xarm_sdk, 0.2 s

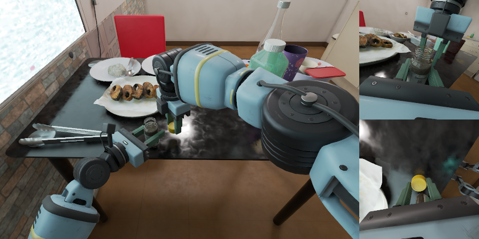R 648 25 46, 1 -1 -100, -84 -55 0, 38. L 623 82 51, 76 -65 -8, -65 -76 0, 42. Camera 228 1 462, 73 1 -68, 1 -100 0
right.set_servo_cartesian([648.4, 24.9, 46.1, -179.9, -0.7, -56.6])
right.set_gripper_position(294)
left.set_servo_cartesian([623.3, 82.1, 50.7, -179.7, -85.6, -40.7])
left.set_gripper_position(321)

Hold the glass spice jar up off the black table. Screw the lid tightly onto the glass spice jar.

right.set_servo_cartesian([646.5, 19.9, 75.1, -180.3, -0.4, -48.1])
right.set_gripper_position(219)
left.set_servo_cartesian([623.2, 82.2, 50.6, -179.7, -85.6, -40.6])
left.set_gripper_position(245)
